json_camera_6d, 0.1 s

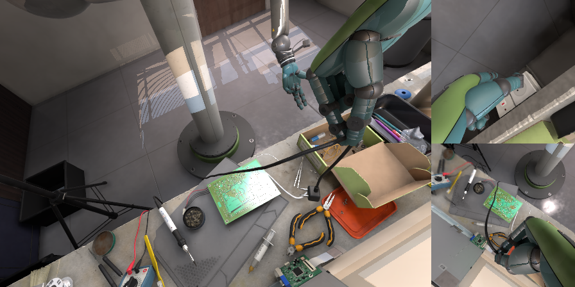R 153 -11 224, 21 96 17, -35 -9 93, 0, tips 16 42 124, 17 51 126, 7 45 63, -10 43 56, -22 42 51. L 359 -202 758, 30 75 -59, -21 -56 -80, 44, tips 70 -72 91, 24 -129 112, 4 -133 118, -9 -31 78, -18 -33 72. Camera 1150, -18 -51 -84
{"right": {"position": [0.153, -0.011, 0.224], "rotation": [-0.914, 0.253, -0.318, -0.350, -0.093, 0.932], "gripper": 0.000, "thumb": [0.016, 0.042, 0.124], "index": [0.017, 0.051, 0.126], "middle": [0.007, 0.045, 0.063], "ring": [-0.010, 0.043, 0.056], "little": [-0.022, 0.042, 0.051]}, "left": {"position": [0.359, -0.202, 0.758], "rotation": [0.930, -0.367, 0.016, -0.206, -0.557, -0.805], "gripper": 0.044, "thumb": [0.070, -0.072, 0.091], "index": [0.024, -0.129, 0.112], "middle": [0.004, -0.133, 0.118], "ring": [-0.009, -0.031, 0.078], "little": [-0.018, -0.033, 0.072]}}

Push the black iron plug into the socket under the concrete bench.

{"right": {"position": [0.153, -0.011, 0.224], "rotation": [-0.914, 0.253, -0.318, -0.350, -0.093, 0.932], "gripper": 0.000, "thumb": [0.019, 0.073, 0.109], "index": [0.023, 0.020, 0.108], "middle": [0.007, 0.045, 0.063], "ring": [-0.011, 0.042, 0.056], "little": [-0.022, 0.042, 0.051]}, "left": {"position": [0.359, -0.202, 0.758], "rotation": [0.930, -0.367, 0.016, -0.206, -0.557, -0.805], "gripper": 0.044, "thumb": [0.070, -0.072, 0.090], "index": [0.025, -0.129, 0.111], "middle": [0.004, -0.134, 0.118], "ring": [-0.009, -0.031, 0.078], "little": [-0.018, -0.032, 0.073]}}
